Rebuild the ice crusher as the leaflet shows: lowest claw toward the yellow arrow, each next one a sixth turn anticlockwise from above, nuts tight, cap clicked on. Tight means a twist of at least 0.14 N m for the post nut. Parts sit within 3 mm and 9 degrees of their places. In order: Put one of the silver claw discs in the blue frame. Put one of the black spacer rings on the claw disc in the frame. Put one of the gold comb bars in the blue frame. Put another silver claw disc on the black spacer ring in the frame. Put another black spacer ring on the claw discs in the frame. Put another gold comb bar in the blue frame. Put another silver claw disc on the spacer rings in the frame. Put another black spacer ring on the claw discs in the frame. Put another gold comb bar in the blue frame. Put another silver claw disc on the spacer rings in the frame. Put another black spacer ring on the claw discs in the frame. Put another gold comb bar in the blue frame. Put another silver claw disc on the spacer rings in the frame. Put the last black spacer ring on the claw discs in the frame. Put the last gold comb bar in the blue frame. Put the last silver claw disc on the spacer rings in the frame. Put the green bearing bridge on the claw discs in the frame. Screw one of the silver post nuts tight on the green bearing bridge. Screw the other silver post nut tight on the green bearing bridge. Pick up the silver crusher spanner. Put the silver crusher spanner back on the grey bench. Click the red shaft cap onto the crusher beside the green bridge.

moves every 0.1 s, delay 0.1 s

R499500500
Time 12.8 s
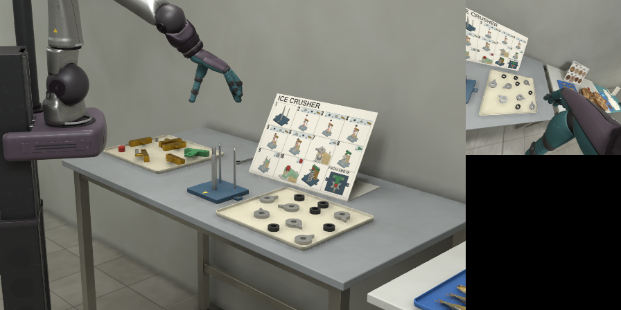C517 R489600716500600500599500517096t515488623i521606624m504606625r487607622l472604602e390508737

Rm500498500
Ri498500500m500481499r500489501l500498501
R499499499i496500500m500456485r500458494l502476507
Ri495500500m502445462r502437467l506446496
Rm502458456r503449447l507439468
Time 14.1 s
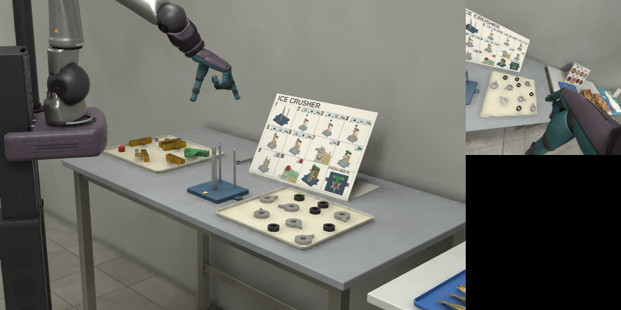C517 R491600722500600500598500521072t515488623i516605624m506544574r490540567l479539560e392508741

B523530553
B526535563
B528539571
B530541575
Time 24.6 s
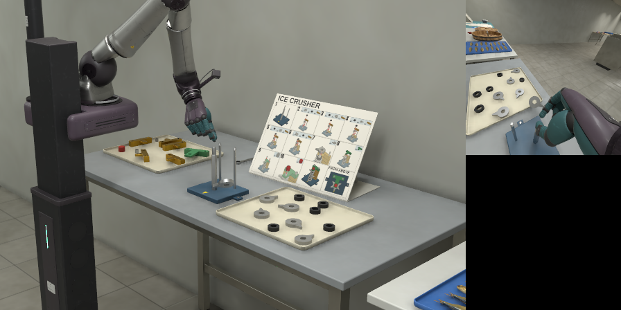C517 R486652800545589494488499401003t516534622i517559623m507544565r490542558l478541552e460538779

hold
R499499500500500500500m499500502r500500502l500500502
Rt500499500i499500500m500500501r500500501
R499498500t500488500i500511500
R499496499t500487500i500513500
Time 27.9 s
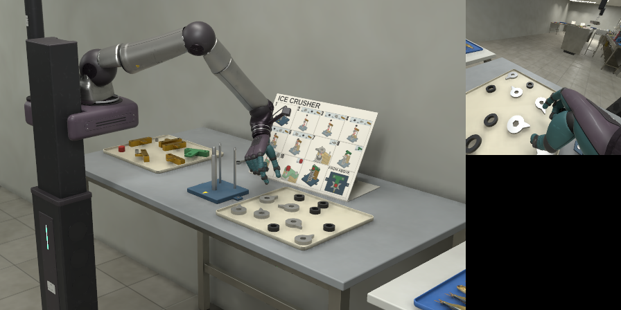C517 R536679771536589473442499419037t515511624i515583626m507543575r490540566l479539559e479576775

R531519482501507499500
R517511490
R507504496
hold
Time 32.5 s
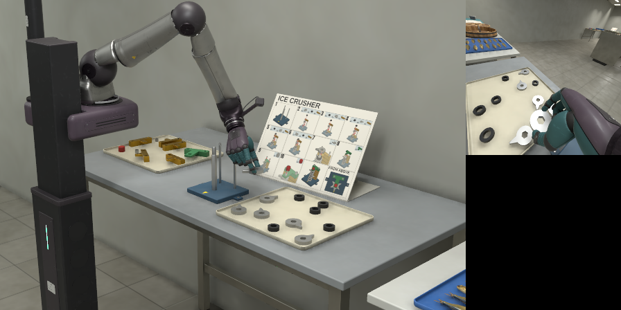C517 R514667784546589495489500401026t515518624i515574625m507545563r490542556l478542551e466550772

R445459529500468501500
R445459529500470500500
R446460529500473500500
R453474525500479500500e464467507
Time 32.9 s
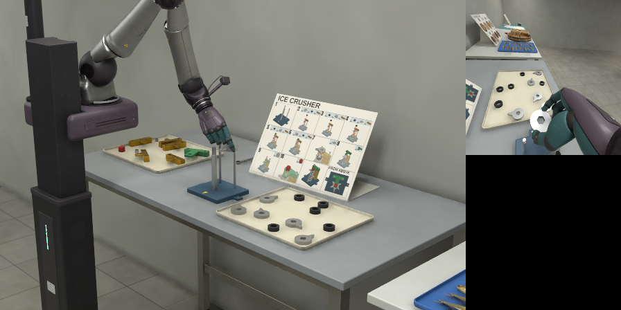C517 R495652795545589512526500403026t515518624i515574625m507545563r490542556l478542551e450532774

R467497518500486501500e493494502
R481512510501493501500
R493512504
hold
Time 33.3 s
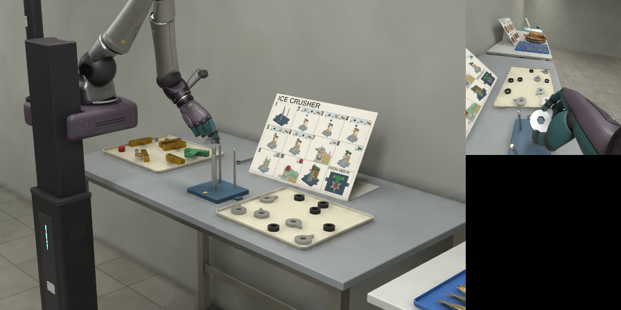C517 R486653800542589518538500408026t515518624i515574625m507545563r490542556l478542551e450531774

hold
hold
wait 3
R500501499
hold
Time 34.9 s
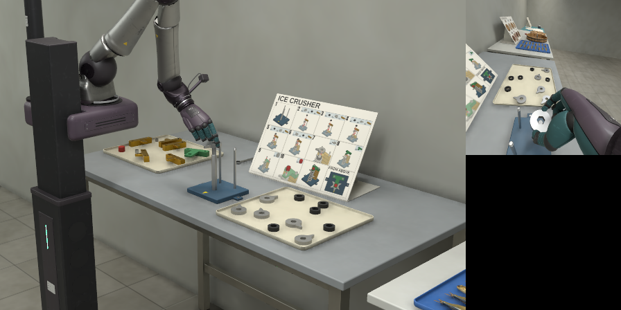C517 R486656800541590517539499408026t515518624i515574625m507545563r490542556l478542551e454535774

R499515500
R499515500
R499514500
R499512500
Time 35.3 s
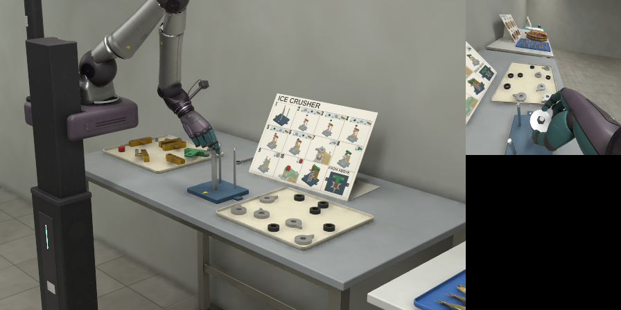C517 R486661800541590517539499408026t515518624i515574625m507545563r490542556l478542551e460541774

R499507500
hold
R499500499t502517497r500501500
hold
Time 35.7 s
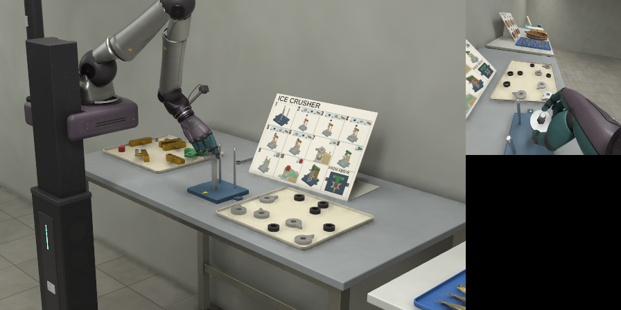C517 R486664800541590517539499408026t515518624i515574625m507545563r490542556l478542551e462544774

hold
R499516500e514521496
R499533500
R500546500
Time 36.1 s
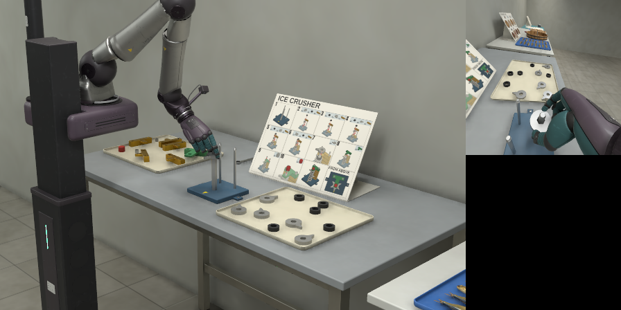C517 R486667800541590517539499408026t516518624i515574625m507545563r490543556l478542551e466550773

R500548500
R499548500e527553502
R499546499e521552502
R499535499e514539501
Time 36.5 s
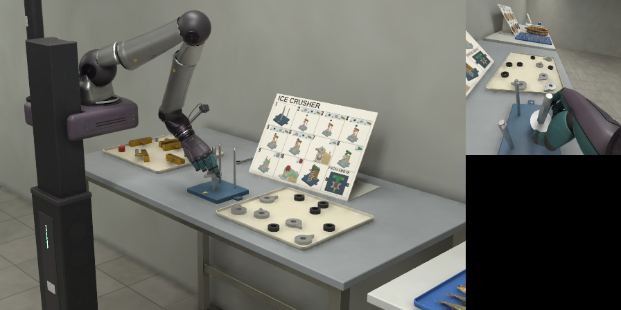C517 R486684800541590517539499408026t516518624i514574625m507545563r490543556l478542551e476569774

R499522500
R499509500
hold
hold
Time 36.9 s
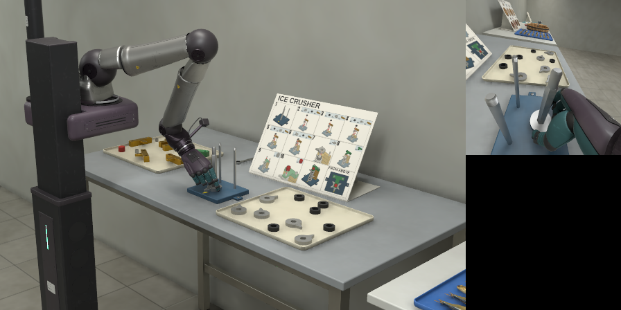C517 R486692800541590517539499408026t516518624i515574625m507545563r490543556l478542551e478575775

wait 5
R499498500t501508499i501492499
Rt500499500i500499500
R499497500t500498500i500502500
R499496500t500496500i500504500
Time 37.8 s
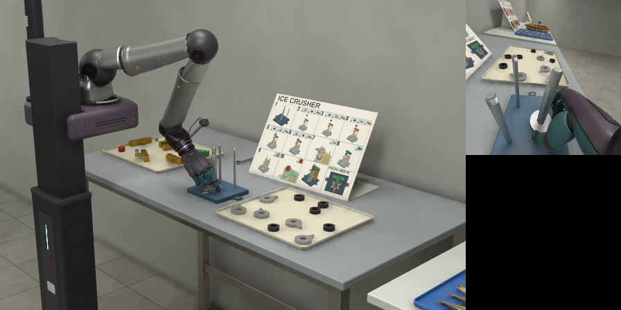C517 R486691800541590517539499408030t515516624i514576625m507545563r490543556l478542551e478575775

R499489500t500493500i500508500m500499503r500499502l500499501
R499479500t500495500m500499506r500500504l500499504
R499462500r500499504l500499503
R499447500i501501500m500500506r500497504l501499506e474442494
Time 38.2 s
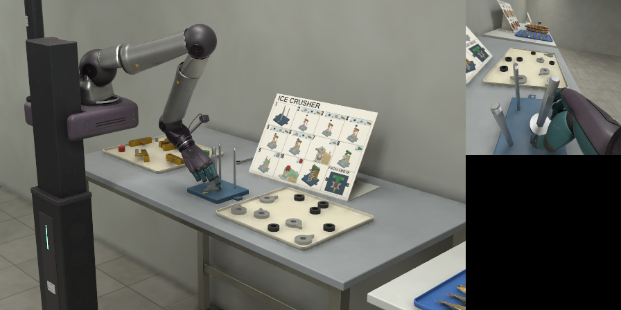C517 R486683800541590517539499408038t515511624i514583626m507544568r490542560l478540555e476568774

R499435499m500500506r500498504l501499504e461427494
R499429499r500498504l501499504e448419496
R500426499r500500502e434416502
R504430499r500500502e426422506
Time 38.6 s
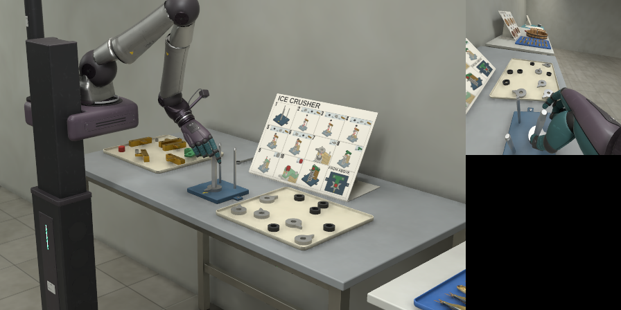C517 R487661800541590517539499408038t516510624i515583626m507544573r490540564l479539559e459540773

R523454495
R545482491501500500500r500500502
R563507487
R569519485e526527486
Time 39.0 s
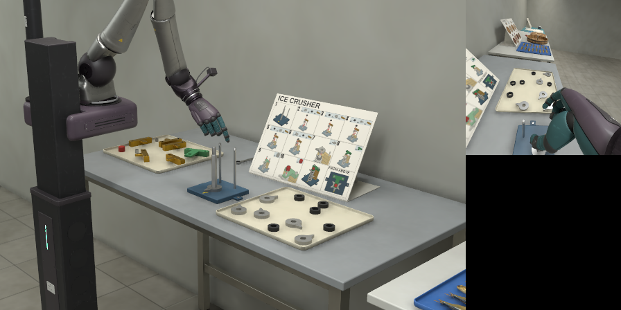C517 R499650797541590517539500408038t516510624i515583626m507544574r490540566l479539559e448530773

R569524484500500499500e532534486
R567525484e532537488
R567525485
R567526485500500499500
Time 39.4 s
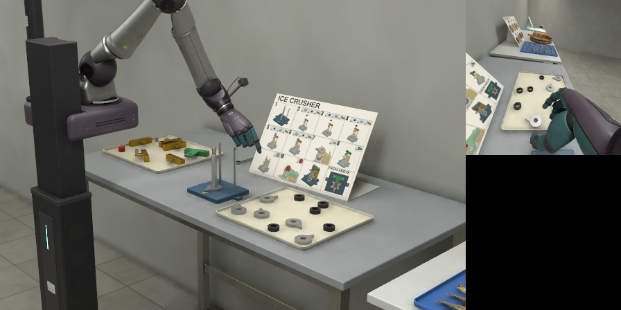C517 R524659792541590517539500408038t516510624i515583626m507544574r490540566l479539559e458542769

R567526485
R565528485e528542499
R556536488e529548501
R543545491e527551501
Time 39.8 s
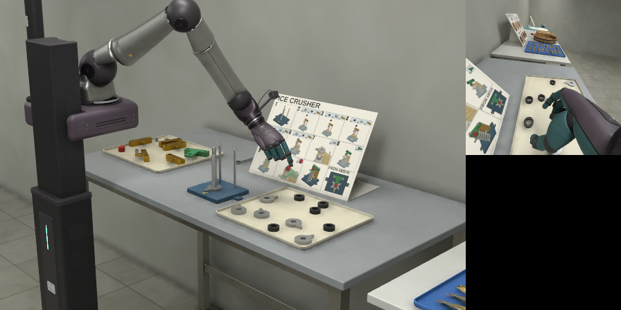C517 R547669787541589518539500408038t516510624i515583626m507544574r490540566l479539559e468556769

R524548495
R509542497
R500527500
R498513500
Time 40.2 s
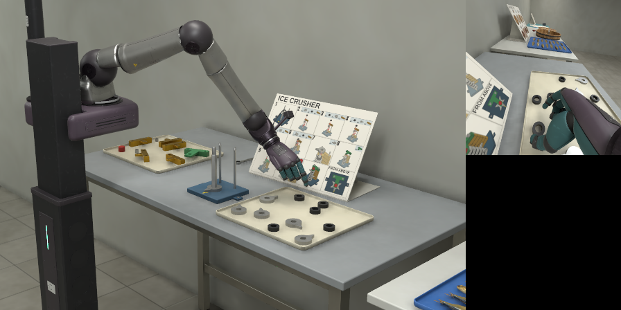C517 R554684785541589518539500408038t516510624i515583626m507544574r490540566l479539559e475570769

hold
hold
hold
R498508500500500499500
R498516500499500499500
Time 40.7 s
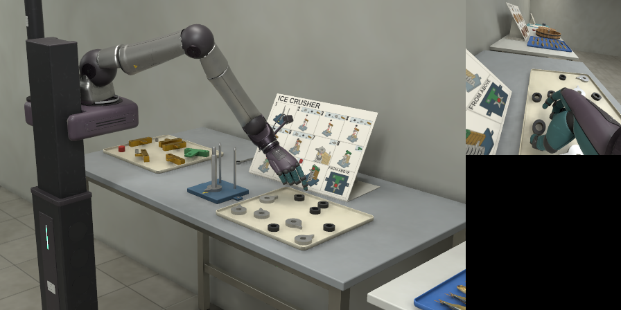C517 R554685785542589517539500408038t516510624i515583626m507544574r490540566l479539559e476571770

R498522500
R498522500
R498517500
R498512500
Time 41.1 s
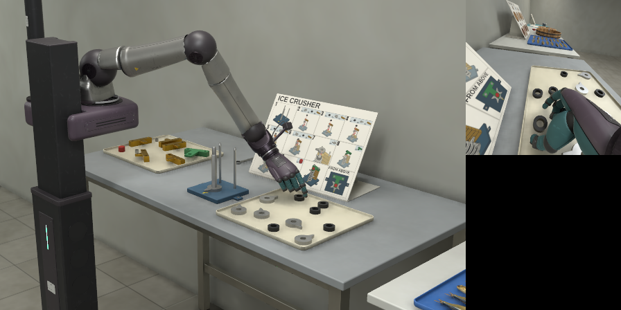C517 R554693785542589517539499408038t516510624i515583626m507544574r490540566l479539559e478578771

R499505500
R499502500
Rt499500500
hold
hold
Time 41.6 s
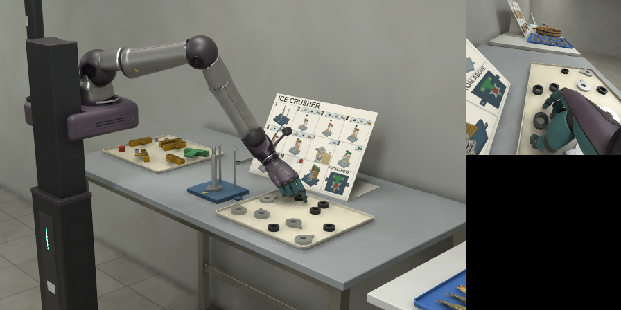C517 R554695785542589517539499408038t516511624i515583626m507544574r490540566l479539559e478579771

hold
hold
hold
Rt498501500
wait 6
Rt499508500i500492500
Rt500512500i500488500
Ri500488500
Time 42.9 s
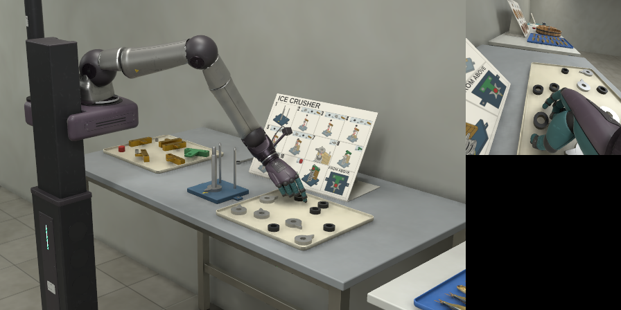C517 R554695785542589517539499408033t516513624i515579626m507544574r490540566l479539559e478579771

Rt499510500i500487500
Rt499509500i500494500
Rt499509500i500494500
Rt499503499i500494498r500501499
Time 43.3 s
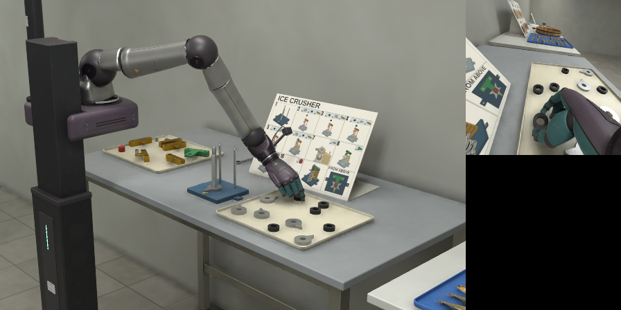C517 R554695785542589517539499408018t516523625i515568626m507544574r490540566l479539559e478579771

Rt499507497i501487496m500500498r500500497l500500498
Rt500513496i503482494m500500497l501500497
Rt500515496i503485495r500500497
Rt500516496i502485496m500500497r500500497l501501497
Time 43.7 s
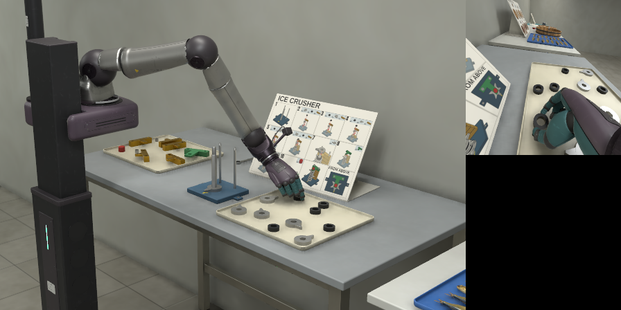C517 R554695785542589517539499408017t516523624i515565625m507544571r490540564l479539557e478579771

Rm500500497r500500497
Rm500500497r500500497l500500498
Rm500500497r500500497l500500498
hold
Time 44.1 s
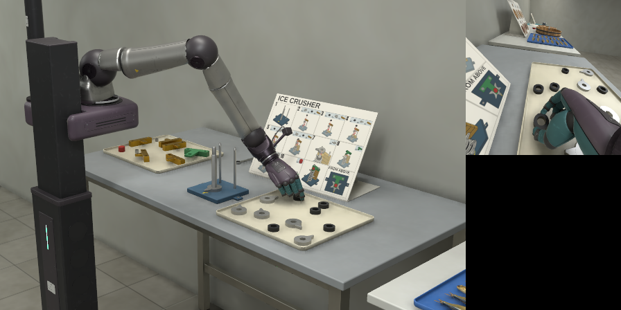C517 R554695785542589517539499408016t516523624i515566625m507544567r490540559l479540554e478579771

Rm500500497r500501497l500501498
hold
R499497500m500500497l500501498
R499488500
R498476500t500515497m500501498r500501499l500501499e494482496
R494461501e489468494
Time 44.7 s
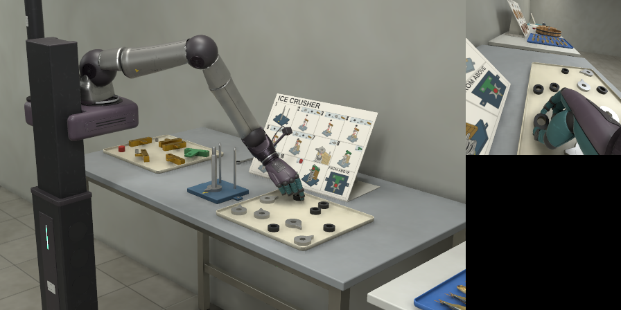C517 R554693785542589517539499408016t516523624i515566625m507544563r490541557l478541551e477576771

R486453502e485460494
R469453506r499502499e481454494
R453459510e479456495
R442464512
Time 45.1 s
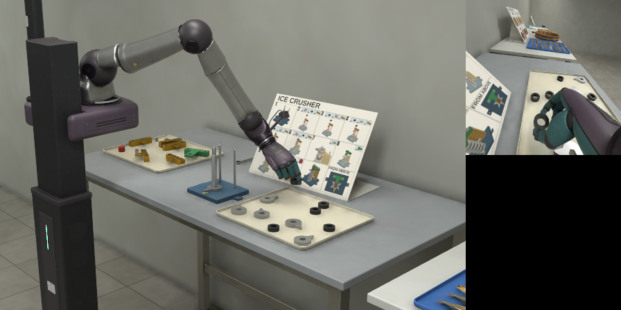C517 R547678787542589517539499408017t516523624i515566625m507545562r490542556l478542551e471561768

R439467513
R439468513501500500500
R438469513e474462501
R438468513e472463502
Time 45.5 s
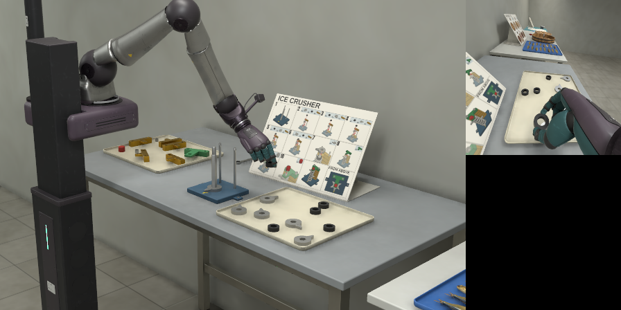C517 R527666791543589517539499408017t516523624i515566625m507545562r490543556l478542551e462547769

R438469512e471464505
R439468513e469464508
R439469513e467464511
R439472513e467466513
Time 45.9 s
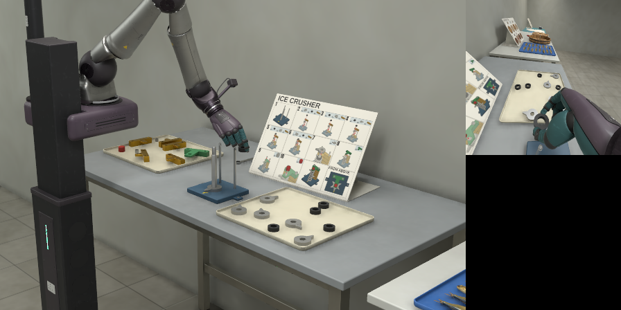C517 R505655796543589517539499408017t516523624i515566625m507545562r490543556l478542551e451534771

R444481512e475475513
R460499508e498496506
R478514505501500501500
R492516502
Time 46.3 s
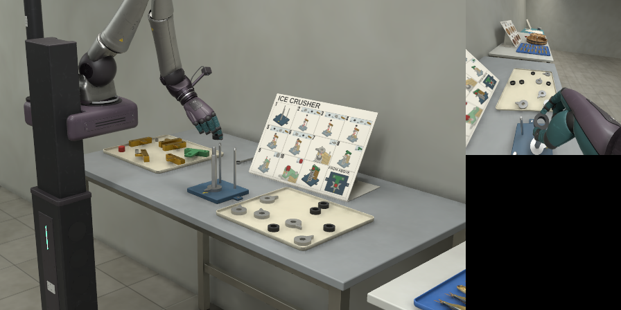C517 R487650799543589517539499408017t516523624i515566625m507545562r490543556l478542551e448530774

R497509501
hold
hold
hold
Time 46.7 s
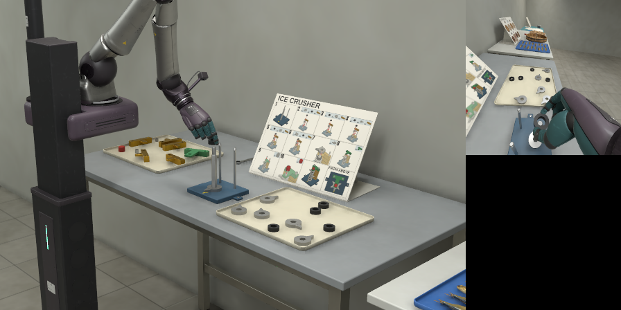C517 R486653800542589518539500408017t516523624i515566625m507545562r490543556l478542551e451532773

R501502499499500500500
R502505498
R502509498
R500511499
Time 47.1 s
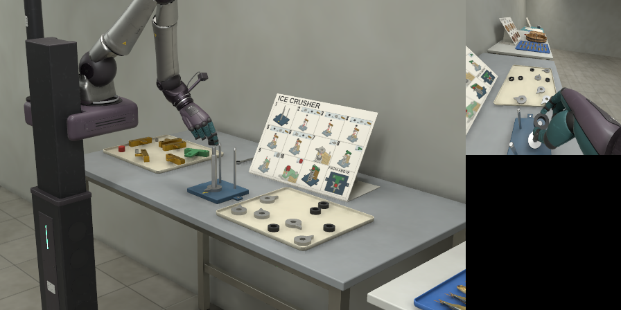C517 R487654799542589517539499408017t516523624i515566625m507545562r490543556l478542551e453534773

R500514499
R499517500
R499519500
R499521500
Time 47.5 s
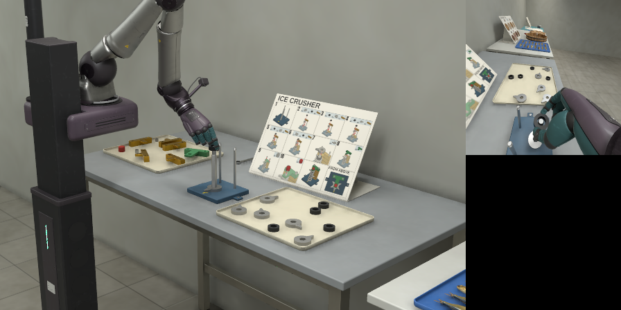C517 R487660799542589517539499408017t516523624i515566625m507545562r490543556l478542551e459540773

R499528500
R499536500e531544498
R499542500e532551499
R499544499e528553500
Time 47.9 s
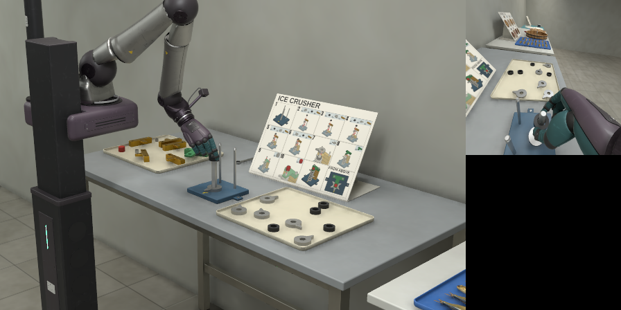C517 R487670799542589517539500408017t516523624i515566625m507545562r490543556l478542551e469554772

R499545499e525552503
R499543500e521548504
R499532500e514536504
R499520500e508523503
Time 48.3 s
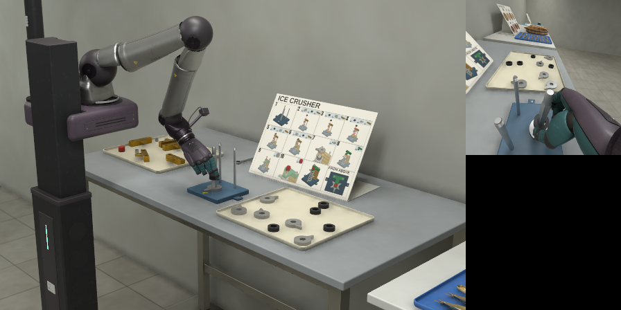C517 R487688799542589517539499408017t516523624i515566625m507545562r490543556l478542551e477571773

R499509499
hold
hold
hold
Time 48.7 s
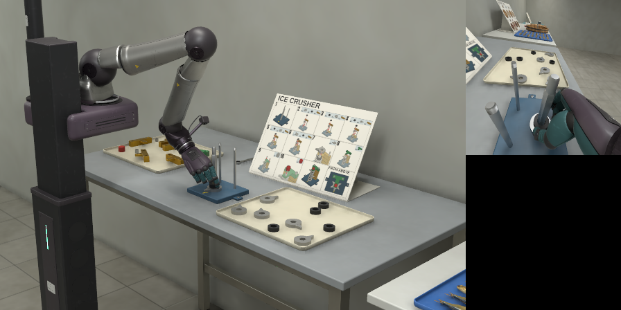C517 R487690799542589517539499408017t516523624i515566625m507545562r490543556l478542551e478573774

R499500500t500508498i501492498
R499499500t499500500i500500501
Rt500498500i500502500
R499497500t500496500i500504500
R499489500t500490500i500512499m500499503r500499502l500499501
